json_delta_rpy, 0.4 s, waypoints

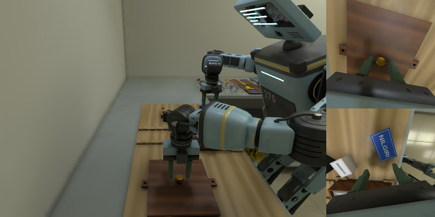R 346 -220 103, 1 1 -100, -96 -29 -1, 66. L 579 292 54, -1 0 -100, -100 1 0, 45. Base. Camera 663 809 511, -5 -92 -39, -100 5 2

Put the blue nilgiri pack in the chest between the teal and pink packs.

{"right": {"position": {"x": -6.0, "y": -58.2, "z": -4.5}, "rotation": {"roll": -0.1, "pitch": 0.4, "yaw": 7.6}}, "left": {"position": {"x": 0.0, "y": 0.2, "z": 0.0}}, "base": {"forward": 0.2, "left": 0.2, "turn_left": 0.0}}
